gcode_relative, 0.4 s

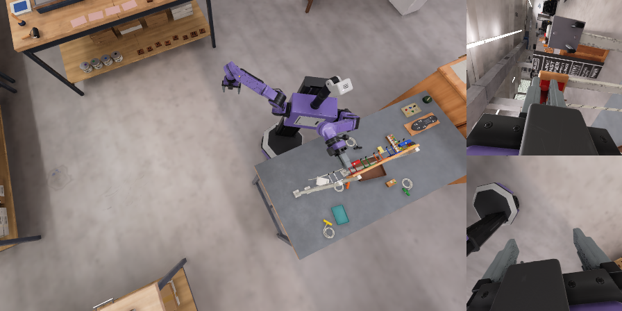R 78 -613 451, 0 0 -100, 0 -100 0, 94. L 573 49 678, 84 53 -5, -4 -3 -100, 16. Base. Camera 865 -478 1635, -26 -4 -96, -15 99 -1

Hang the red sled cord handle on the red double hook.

T2 G91 G1 X8.1 Y4.7 Z-16.0 A0.0 B0.0 C0.0 S0.3
